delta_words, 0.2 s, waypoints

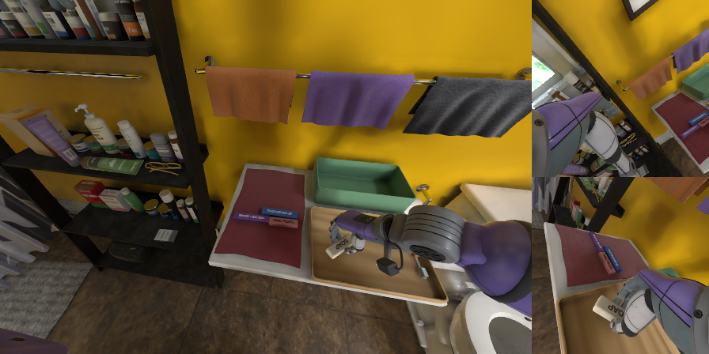R 205 462 214, 3 100 -4, -48 5 87, 23, tips 15 27 124, 24 65 126, 6 66 125, -10 42 57. L -270 -5 262, 0 100 0, -16 0 -99, 96, tips 15 12 123, 21 -106 124, 4 -106 125, -13 -107 122. Base. Head 9 45. Camera 533, 0 70 71, 100 0 0

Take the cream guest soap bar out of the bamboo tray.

R left 41 up 5 away 25 tipnear 1 cw 6 close 15t501513497i499492498m501496499r500499501 L right 0 tipaway 0 B500500500 E501500
